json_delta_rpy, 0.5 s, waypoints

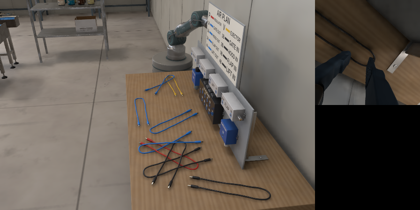R 295 -637 855, -9 6 -99, -41 91 9, 44. Base. Camera -127 -2286 1663, 0 87 -50, 100 -1 -1

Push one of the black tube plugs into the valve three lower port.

{"arm": {"position": {"x": 0.3, "y": -1.9, "z": -6.9}, "rotation": {"roll": -0.2, "pitch": -0.1, "yaw": 0.0}}, "base": {"forward": 0.2, "left": 0.0, "turn_left": 0.0}}
